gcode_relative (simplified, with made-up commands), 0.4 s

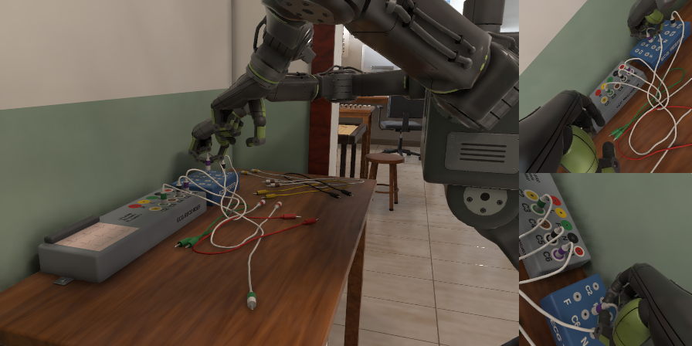R 611 -109 96, 12 -10 -99, 85 52 5, 1, tips 17 34 107, 19 56 108, 6 45 62, -10 43 56, -22 42 51. L 420 149 192, 0 0 -100, -97 25 0, 13, tips 17 -27 106, 17 -67 108, 6 -44 74, -10 -40 66, -21 -39 60. Base. Camera 133 888 333, 31 -92 -23, -95 -32 1

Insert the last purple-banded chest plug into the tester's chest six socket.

T1 G91 G1 X-0.6 Y-0.3 Z-3.3 A0.0 B0.0 C0.0 S0.0
T2 G91 G1 X0.1 Y-0.4 Z0.0 A0.0 B0.0 C0.0 S13.2
